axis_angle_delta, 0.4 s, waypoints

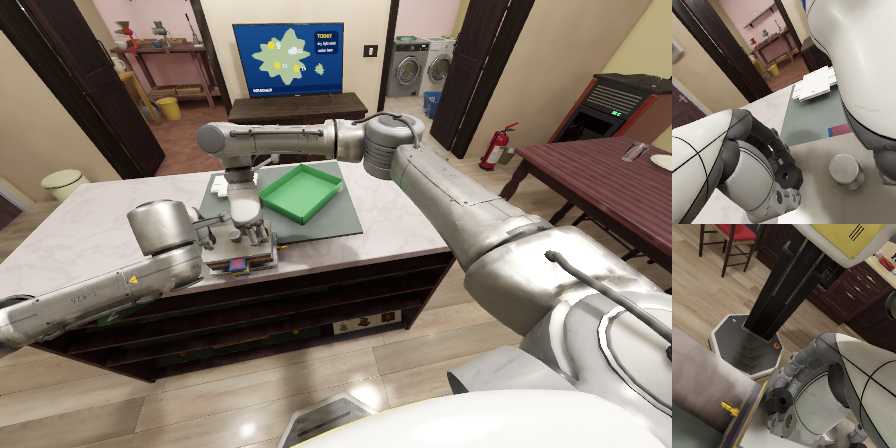R 579 37 120, 15 -1 -99, -98 13 -15, 25, tips 15 29 134, 26 71 135, 6 70 135, -11 46 60. L 597 173 120, 15 -2 -99, -94 -31 -14, 24, tips 15 -30 134, 26 -71 135, 6 -70 135, -11 -46 60. Base. Head -19 46. Camera 134 -24 570, 66 -22 -72, -32 -95 0

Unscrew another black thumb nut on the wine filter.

right position: -0.1 -0.1 0.0; rotation: -0.99 -0.06 -0.10 0.5; gripper: 2.8; thumb: 0.0 -0.1 0.0; index: 0.0 0.1 0.1; middle: 0.0 0.1 0.1; ring: 0.0 -0.1 0.1
left position: -0.1 -0.2 0.0; rotation: -0.17 0.98 0.11 0.3; gripper: 2.6; thumb: 0.0 0.1 0.0; index: -0.1 0.0 0.0; middle: 0.0 -0.1 0.0; ring: 0.0 0.1 0.1
base: 0.0 0.0 0.0
head: 0.1 0.0
